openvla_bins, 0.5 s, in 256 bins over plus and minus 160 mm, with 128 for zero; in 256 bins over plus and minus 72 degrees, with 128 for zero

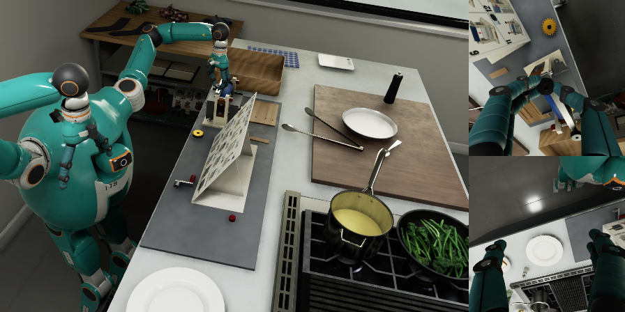R -365 23 993, -10 78 62, 42 -53 73, 126, tips 0 -75 146, 12 74 147, -12 74 147. L -71 -307 1746, -7 78 62, -76 -44 48, 17, tips 0 17 145, 12 -16 146, -12 -17 146. Base. Camera 1078, 10 -78 -62

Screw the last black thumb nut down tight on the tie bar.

128 128 128 128 128 128 255 128 128 128 128 128 128 128 128 128 128 129 129 128 126 125 3 128 128 128 128 128 128 128 128 128 128 128 128
